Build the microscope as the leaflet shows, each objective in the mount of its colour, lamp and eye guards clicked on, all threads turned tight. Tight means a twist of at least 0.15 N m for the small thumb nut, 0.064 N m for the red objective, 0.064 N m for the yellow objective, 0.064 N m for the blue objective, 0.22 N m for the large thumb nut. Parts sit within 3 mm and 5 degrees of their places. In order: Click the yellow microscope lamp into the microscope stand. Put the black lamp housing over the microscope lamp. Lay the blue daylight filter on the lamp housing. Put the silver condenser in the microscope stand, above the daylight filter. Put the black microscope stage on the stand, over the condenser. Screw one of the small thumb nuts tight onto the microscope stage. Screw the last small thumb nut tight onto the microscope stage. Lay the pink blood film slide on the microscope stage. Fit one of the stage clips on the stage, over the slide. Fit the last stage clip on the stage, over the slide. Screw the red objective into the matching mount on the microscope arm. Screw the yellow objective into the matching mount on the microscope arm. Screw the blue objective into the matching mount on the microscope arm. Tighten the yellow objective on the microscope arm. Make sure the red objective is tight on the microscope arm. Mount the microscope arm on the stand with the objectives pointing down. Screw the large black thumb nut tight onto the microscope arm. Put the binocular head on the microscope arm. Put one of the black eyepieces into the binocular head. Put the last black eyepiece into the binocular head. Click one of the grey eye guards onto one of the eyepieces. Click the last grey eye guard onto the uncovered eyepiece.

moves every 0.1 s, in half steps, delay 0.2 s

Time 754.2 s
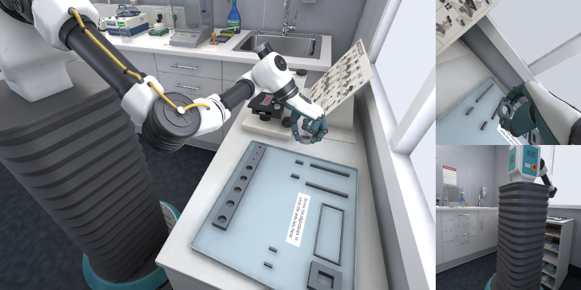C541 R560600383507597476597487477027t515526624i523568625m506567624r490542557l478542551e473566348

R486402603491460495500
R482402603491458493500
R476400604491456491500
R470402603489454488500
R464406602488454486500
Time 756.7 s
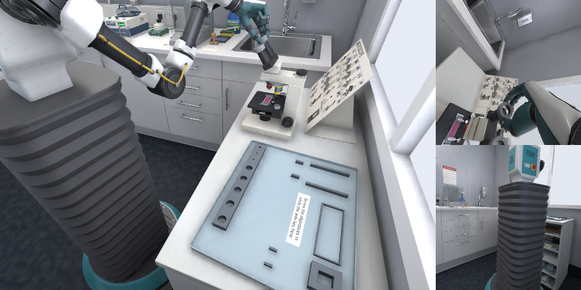C541 R536557458551583478559485579027t515526624i523568625m506567625r490542556l478542551e456574413

R502506498
R505510497
R505508495t502533487r500501499
R503504496
hold
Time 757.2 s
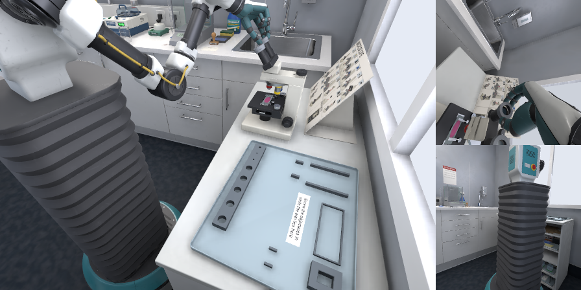C541 R537558458551583478559484579027t515526624i523568625m506567624r490542556l478542551e457575411

hold
R502506498
R509516495
R511522491
R514528490
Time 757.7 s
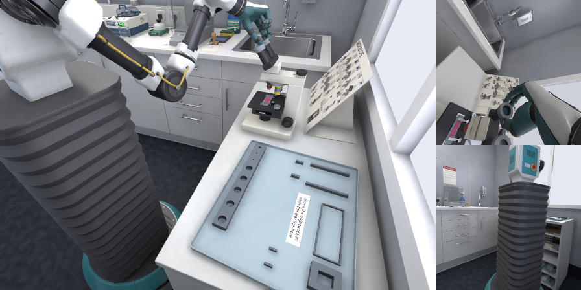C541 R538559457551583478559484579027t514526624i523568625m506567624r490543556l478542551e457575410

hold
Rt506534487i498483495
R505514497
R498502500497500504500
R492492501
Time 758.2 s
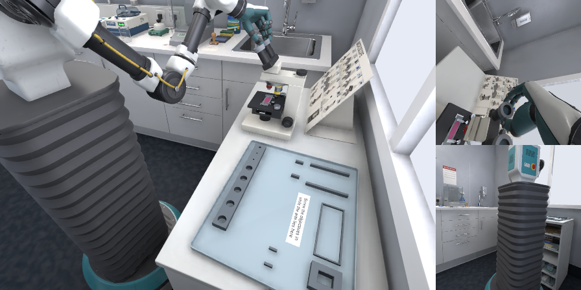C541 R538560457552583479559482579026t513527624i524568625m506567624r490543556l478542551e458576409

R488486502
R488486502
hold
hold
hold
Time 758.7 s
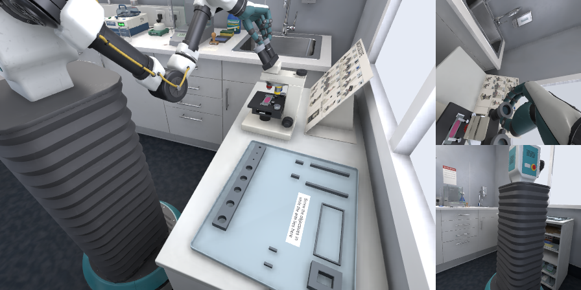C541 R537558457551583478559484579026t514527624i524569625m506567624r490543556l478542551e457575411

hold
R498496500
R498498500
R500504498t504533486
R503506496
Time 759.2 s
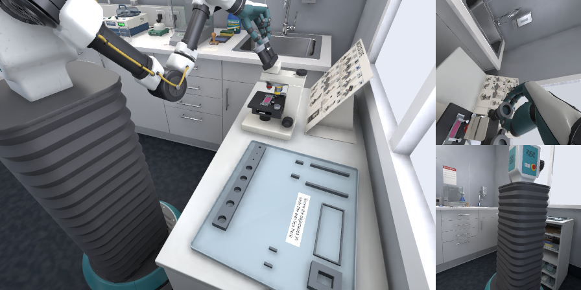C541 R537558458551583478559484579026t514527624i524569625m506567624r490543556l478542551e457575412

hold
hold
hold
Rt502517495i499491498m500492498
Rt499500500i500499500m500499500
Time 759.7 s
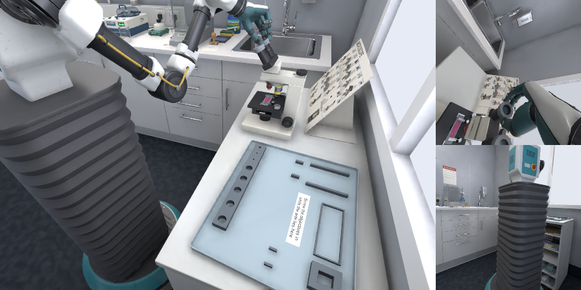C541 R538559457551583479559484579026t514527624i524569625m506567624r490543556l478542551e457575410

Rt500498500i500502500m500502500
R494494501t500497500i500504500m500504500
R483478504t501492500i500509500m500509500r500499502l500499501
R465458507t501492500m500509500r500497503l501497503
R440450496t501495500i500502500m500504500r500498506l500499504
R422454483r500499504l500499503
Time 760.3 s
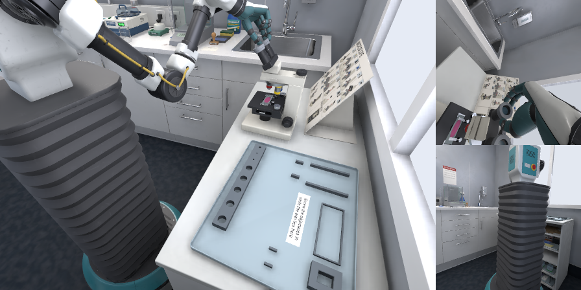C541 R536557458551583479559484579040t514520624i524576626m506574625r490542557l478541551e456574414

R419462473l501499505
R425466472r500500502
R444476478r500500502l501500504
R463484487r500500502l500500502
R481490493t500501500r500500502
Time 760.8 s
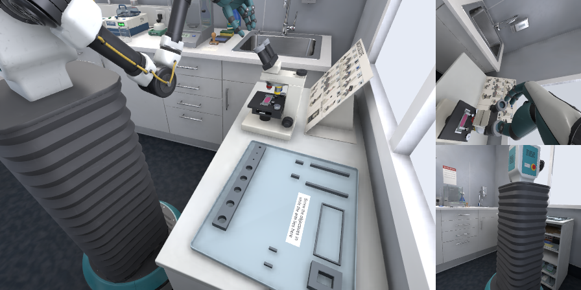C541 R518547453551583479559484579044t515517624i524576626m506576625r490540562l479539558e445575421

Rr500500502
Rr500500502
hold
hold
hold
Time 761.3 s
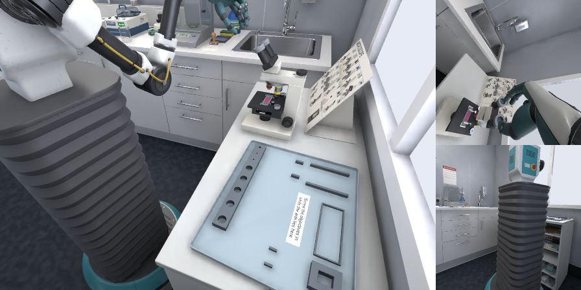C541 R515546452551583478559484579044t515518624i524576626m506576625r490540565l479539559e443575423

hold
hold
hold
hold
hold
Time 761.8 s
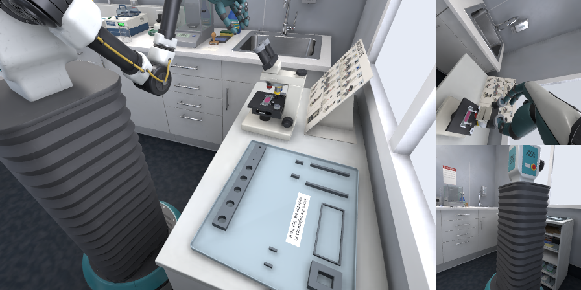C541 R515546452551583478559484579044t515518624i524576626m506576625r490540566l479539559e443575423

hold
hold
hold
hold
hold
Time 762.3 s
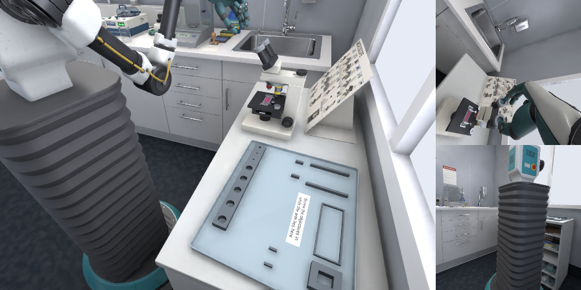C541 R515546452551583478559484579044t515518624i524576626m506576625r490540566l479539559e443575423

done
